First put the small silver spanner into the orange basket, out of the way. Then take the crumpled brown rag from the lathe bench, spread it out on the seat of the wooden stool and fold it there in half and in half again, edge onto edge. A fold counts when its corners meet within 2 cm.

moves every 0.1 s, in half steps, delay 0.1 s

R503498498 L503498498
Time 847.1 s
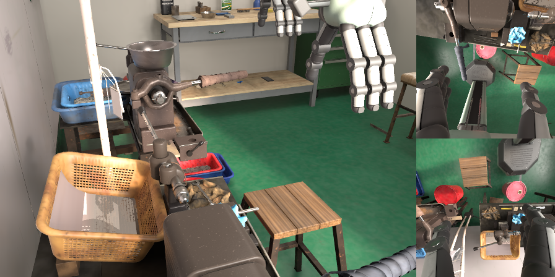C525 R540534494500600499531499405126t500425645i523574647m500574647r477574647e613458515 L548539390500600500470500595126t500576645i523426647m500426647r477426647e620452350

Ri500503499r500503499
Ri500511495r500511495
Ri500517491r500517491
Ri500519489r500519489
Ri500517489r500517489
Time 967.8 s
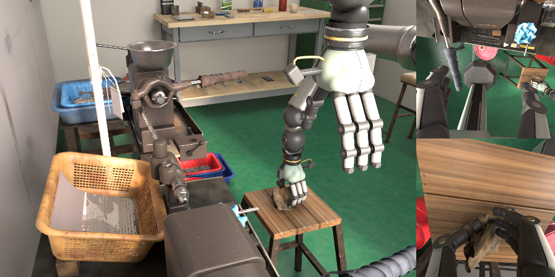C525 R569690533502600497552496414020t500485640i523520644m500523645r477524645e604551544 L548562390500600500470500595126t500576645i523426647m500426647r477426647e620475350

Ri500496501
Rt500499502m500497501
Rt500498502i500499501r500499501
Rt500498502
hold
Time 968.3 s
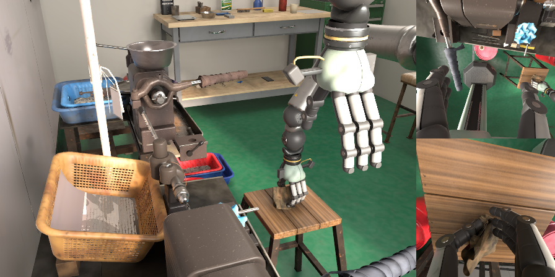C525 R569690533502600497552496414016t500484643i523516645m500518645r477519646e604551544 L548562390500600500470500595126t500576645i523426647m500426647r477426647e620475350

R502498499t500499501
R502496499t500498502i500500501m500500501
R500494500
Rt500498501
R502496499
hold
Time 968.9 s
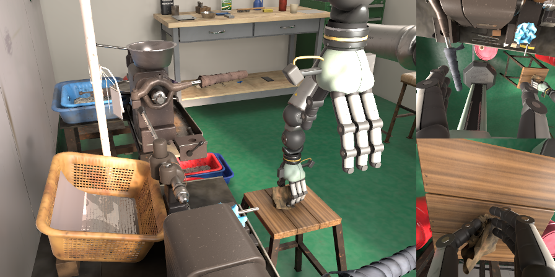C525 R569689533502600497552496414019t500482644i523516646m500519646r477520646e604550544 L548562390500600500470500595126t500576645i523426647m500426647r477426647e620475350

hold
R501498502
R499496506503500501500t500496501i500504501m500504501r500504501
R496494509504500502500t500483502i500517502m500516502r500515502
R495494510504500502500t500470501i500524502m500528501r500525501
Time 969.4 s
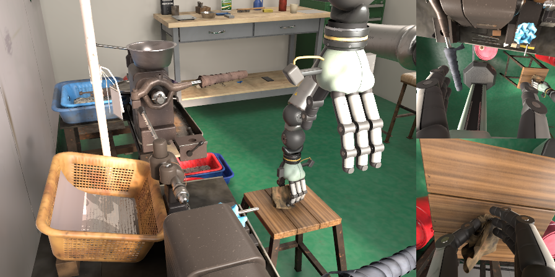C525 R568689534501600498552498414022t500480645i523518647m500520647r477521646e604550544 L548562390500600500470500595126t500576645i523426647m500426647r477426647e620475350

R493492512t500470500i500528500m500528499r500525500
R494486509503500501500i500522499r500519499
R495480508i500514498
R498474504501498502500
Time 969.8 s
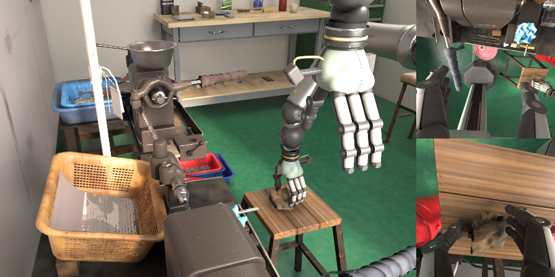C525 R567687536500600500552500414079t500452646i523546648m500549647r477547647e604549545 L548562390500600500470500595126t500576645i523426647m500426647r477426647e620475350

R500470504501496502500m500501500
R500468504500492500500
R499468506500486500500
R500470507500482500500
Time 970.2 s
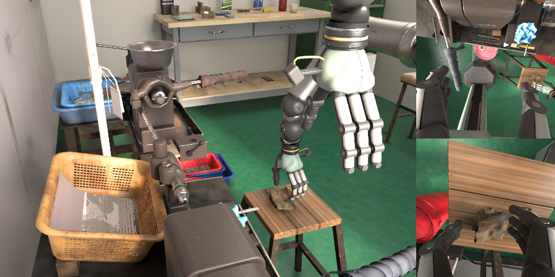C525 R566681538500600500556500417084t500449645i523551647m500551646r477550647e607545545 L548562390500600500470500595126t500576645i523426647m500426647r477426647e620475350

R503476508500480500500
R500482507500484500500
R500488504500490500500
R501492502500494500500
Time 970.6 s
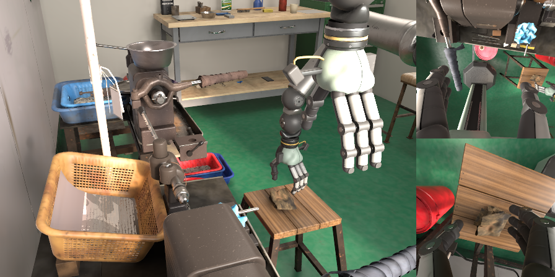C525 R566676539500600500566500425084t500448645i523551647m500551646r477550647e609542546 L548562390500600500470500595126t500576645i523426647m500426647r477426647e620475350

hold
hold
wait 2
R506498498498504504500
R511500498496506509500
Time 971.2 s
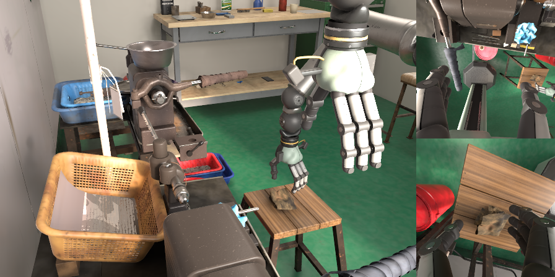C525 R566676539500600500567500426084t500448645i523551647m500551646r477550647e609541546 L548562390500600500470500595126t500576645i523426647m500426647r477426647e620475350

R515500498494510516500
R518500495491514520500
R522498498489516524500
R524500497487518527500
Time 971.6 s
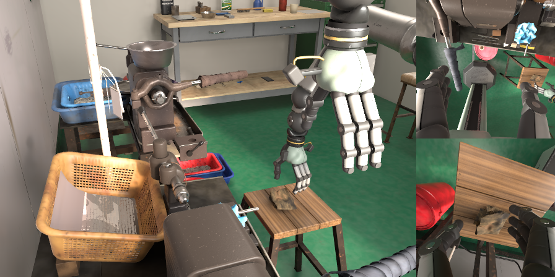C525 R569676539487599495560504420084t500448645i523551647m500551646r477550647e614536546 L548562390500600500470500595126t500576645i523426647m500426647r477426647e620475350

R526504496485518529500
R526506496485518529500
R524508497485518529500
R521512496483516530500
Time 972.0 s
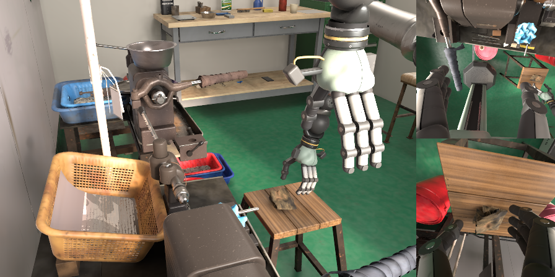C525 R574678538466593488547506412084t500448645i523551647m500551646r477550647e616536547 L548562390500600500470500595126t500576645i523426647m500426647r477426647e620475350

R521516496483516530500
R519518497483514530500
R517518496484512527500
R514514496486510523500
